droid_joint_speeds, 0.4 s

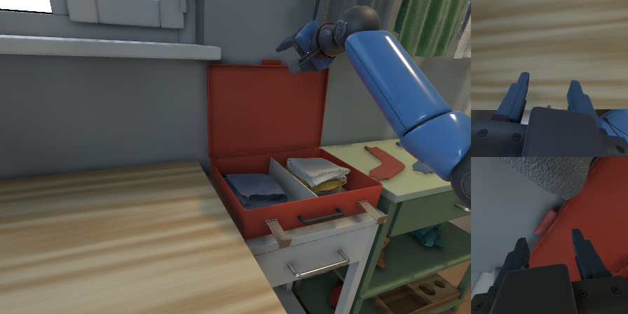R joints 25 35 93 -6 -54 50, 728 -544 1066, 83 -48 -28, -53 -51 -68, 61. L joints 3 -1 133 11 -97 -44, 498 197 880, 56 -16 -81, -62 -73 -29, 55. Torso joints 577. Base. Camera 365 111 1103, 57 -71 -41, -76 -64 5

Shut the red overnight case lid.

[-0.03, -0.03, -0.11, -0.14, 0.34, -0.54, 0.31, 0.00, 0.00, 0.00, 0.00, 0.00, 0.00, 0.41, 0.000, 0.000, 0.000, 0.000]
